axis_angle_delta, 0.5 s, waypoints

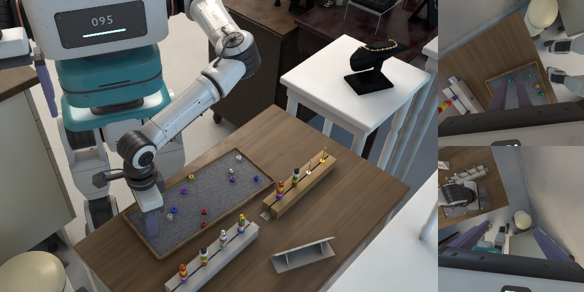R 426 -200 384, 0 0 -100, 0 -100 0, 128. L 492 3 39, 0 0 -100, -99 -14 0, 24. Camera 1153 -36 966, -66 21 -72, 30 95 0

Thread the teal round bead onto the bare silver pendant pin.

right position: 0.0 0.0 0.0; rotation: 0.29 -0.04 -0.96 0.1
left position: 0.1 0.1 -2.0; rotation: -0.10 -0.86 -0.51 0.3
